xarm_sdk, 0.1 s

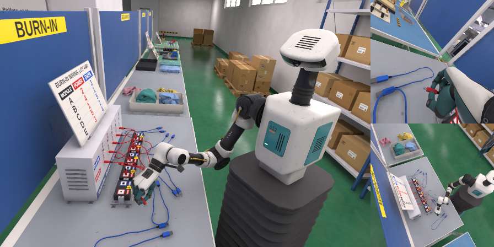R 476 -239 929, 24 10 -96, 90 35 26, 1, tips 17 35 106, 19 55 109, 7 46 62, -10 43 56, -22 42 51. Base. Camera 733 376 1619, -52 -73 -44, -84 54 8
arm.set_servo_cartesian([476.4, -238.9, 928.9, 164.7, -0.3, 111.2])
arm.set_gripper_position(7)
arm.move_thumb(17.1, 34.6, 106.4)
arm.move_index(19.1, 55.1, 108.5)
arm.move_middle(6.5, 45.5, 62.2)
arm.move_ring(-10.4, 42.6, 55.8)
arm.move_little(-22.1, 42.1, 50.8)
base.move(0.0, 0.0, 0.0)

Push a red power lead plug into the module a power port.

arm.set_servo_cartesian([496.0, -268.5, 938.1, 162.0, 14.7, 116.4])
arm.set_gripper_position(0)
arm.move_thumb(19.1, 47.6, 99.4)
arm.move_index(21.1, 43.1, 100.5)
arm.move_middle(6.6, 45.6, 62.2)
arm.move_ring(-10.7, 43.1, 55.8)
arm.move_little(-21.7, 42.1, 50.7)
